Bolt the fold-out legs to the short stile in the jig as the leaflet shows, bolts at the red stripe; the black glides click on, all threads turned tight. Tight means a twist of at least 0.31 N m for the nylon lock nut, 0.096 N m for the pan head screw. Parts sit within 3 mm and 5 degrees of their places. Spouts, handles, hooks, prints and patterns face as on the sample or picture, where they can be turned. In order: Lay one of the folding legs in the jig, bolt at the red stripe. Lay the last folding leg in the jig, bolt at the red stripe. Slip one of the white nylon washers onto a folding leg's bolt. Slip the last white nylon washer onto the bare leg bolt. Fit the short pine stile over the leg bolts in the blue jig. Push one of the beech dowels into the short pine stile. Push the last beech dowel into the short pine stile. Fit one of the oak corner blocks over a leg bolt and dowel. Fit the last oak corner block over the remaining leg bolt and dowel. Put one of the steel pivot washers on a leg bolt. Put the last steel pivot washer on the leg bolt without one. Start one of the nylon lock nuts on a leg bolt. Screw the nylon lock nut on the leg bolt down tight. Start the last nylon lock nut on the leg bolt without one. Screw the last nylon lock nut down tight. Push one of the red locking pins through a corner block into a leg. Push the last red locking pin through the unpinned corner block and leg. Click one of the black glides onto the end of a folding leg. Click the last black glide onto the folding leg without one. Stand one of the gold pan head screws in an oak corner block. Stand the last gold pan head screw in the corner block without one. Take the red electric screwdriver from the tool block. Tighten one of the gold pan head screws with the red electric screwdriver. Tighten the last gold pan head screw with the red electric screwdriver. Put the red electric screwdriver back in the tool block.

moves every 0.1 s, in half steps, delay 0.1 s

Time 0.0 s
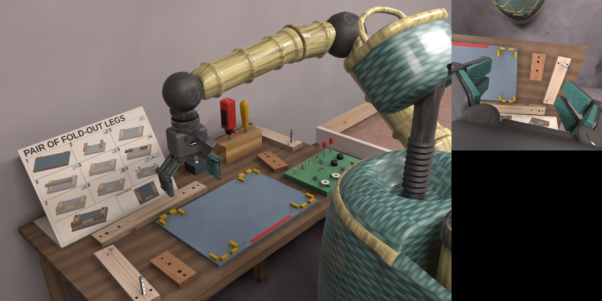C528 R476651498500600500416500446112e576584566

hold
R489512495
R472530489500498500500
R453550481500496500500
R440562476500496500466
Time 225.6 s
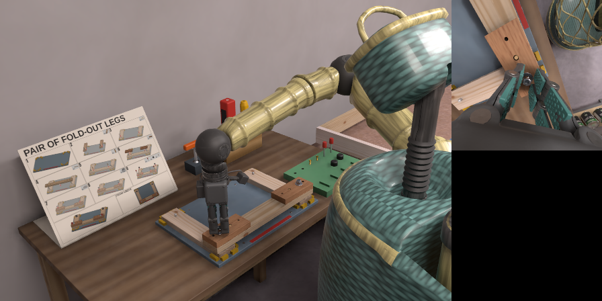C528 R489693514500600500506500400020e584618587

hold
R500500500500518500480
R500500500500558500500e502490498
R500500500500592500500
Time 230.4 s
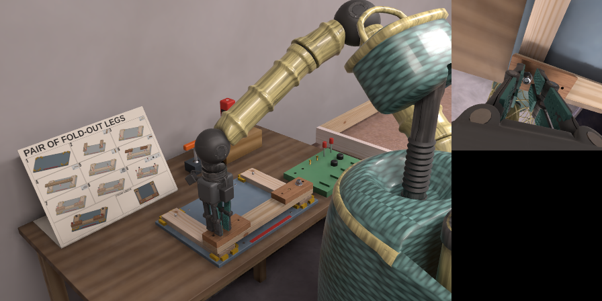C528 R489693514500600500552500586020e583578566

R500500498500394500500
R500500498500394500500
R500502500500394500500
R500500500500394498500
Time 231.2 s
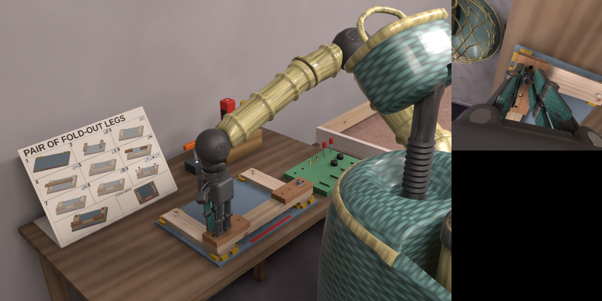C528 R489693514500600500414500552020e585599580

R498500498500394500500
R498500498500394498500
R500500500500394498500
R500500500500394500500
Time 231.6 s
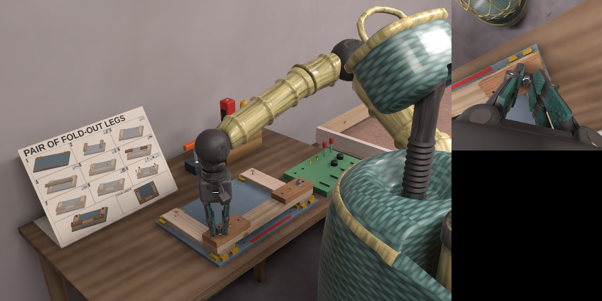C528 R489692514500600500403500476020e584607583

R500500500500394500500
R500500500500394500500
R500500500500394500500
R500500500500394498500
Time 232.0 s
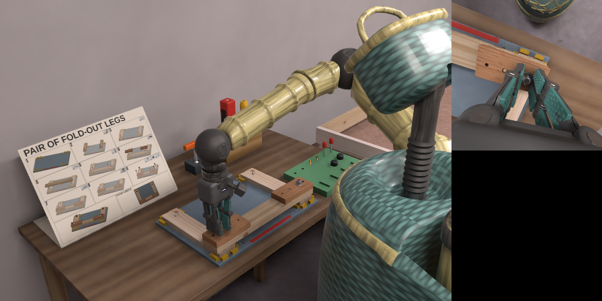C528 R489692514500600500448500414020e584614586

R500500498500394498500
R500502498500402500500
R500500500498438500500
R500500500500476500500
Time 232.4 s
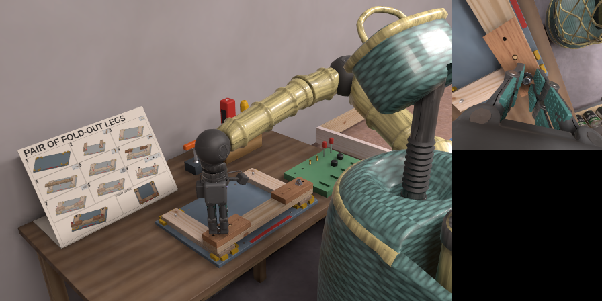C528 R489693514500600500511500401020e584620587

hold
hold
hold
hold
R500500500
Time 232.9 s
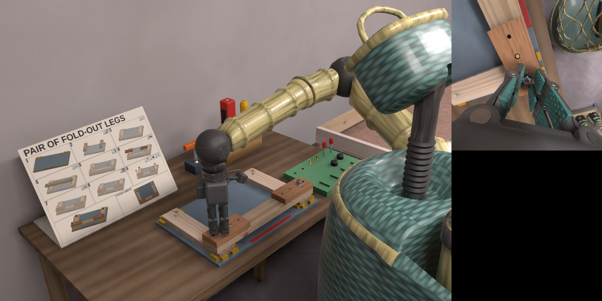C528 R489693514500600500513500401020e584619587

R500502500
hold
hold
hold
R500500500500544500481e500492498
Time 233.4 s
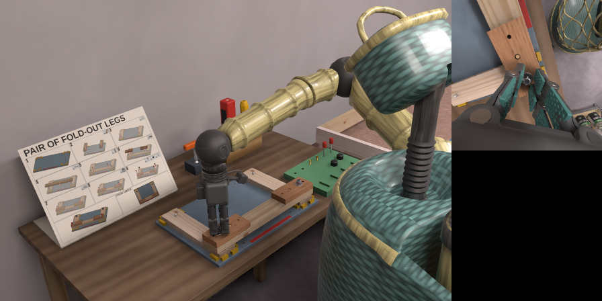C528 R489693514500600500513500401020e584620587

R500500500500588500500
R500500500500606500500
R500498498500604500500e502474492
R500498498500604500500
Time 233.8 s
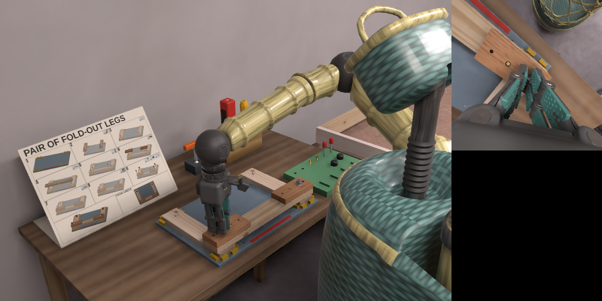C528 R489693514500600500446500416010e584614586

R500498500500606500500
R500498500502606500500
R500498500502608500500
R500498500500608500500e503466488
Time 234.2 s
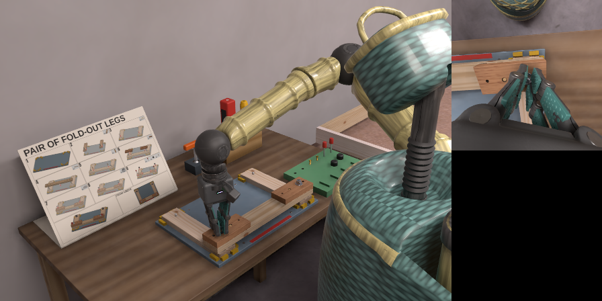C528 R489693514500600500402500479010e584607583

R500498500500606500500
R500498500502606500500
R500498500502606500500
R500498500500606500500
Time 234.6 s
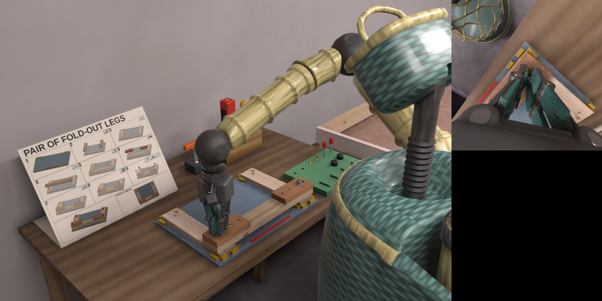C528 R489693514500600500416500554010e584599579

R500498500500606500500e499460479
R500498500502606500500
R500498500502606500500
R500498500502606500500
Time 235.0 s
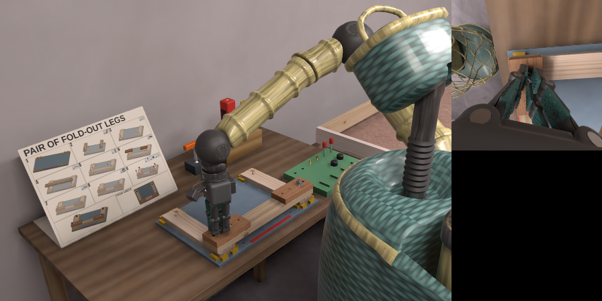C528 R489693514500600500479500598010e584589574

R500498500500606500500
R500498498500608500500
R500498498502608500500
R500498500502606500500
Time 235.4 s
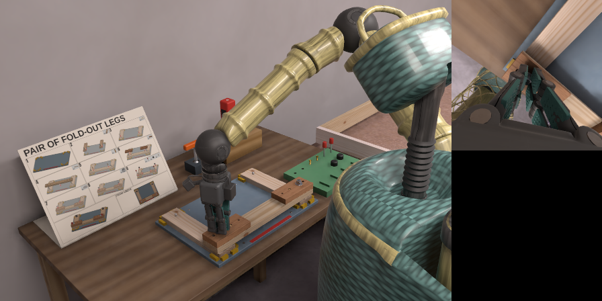C528 R489693514500600500554500584010e583578566

R500498500500606500500
R500498500500606500500
R500498500502608498500
R500498500502606498500
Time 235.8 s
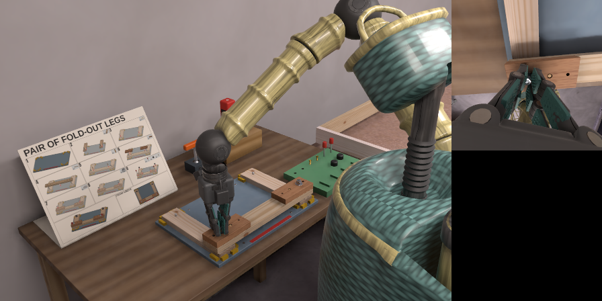C528 R489693514500600500598500520010e581567555

R500498500500606500500
R500498500500606500500
R500498500502598500500
R500498500502562500500
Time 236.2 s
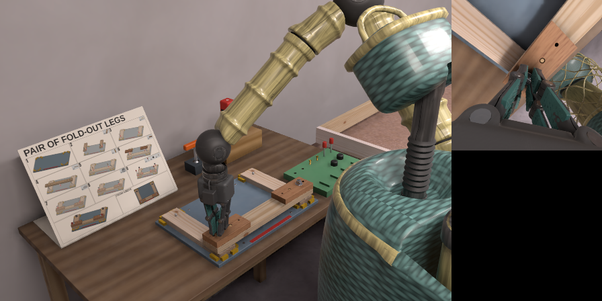C528 R489693514500600500585500447010e577556540

R500498500500524500500
hold
hold
R500498498502456498510
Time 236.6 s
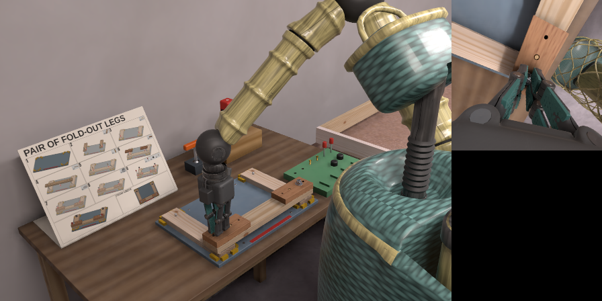C528 R489693514500600500579500439010e577555538

R500498498500412498500
R500500500498394500500
R500502502498394500500
R500500498500394500500
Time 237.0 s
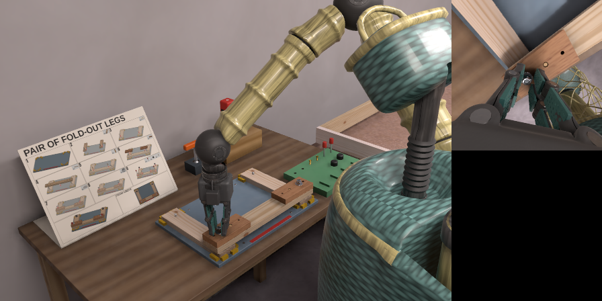C528 R489693514500600500600500505020e580565553

R500500498500394500500
R500500500500394500500
R500500500500394500500
R500500500498394500500
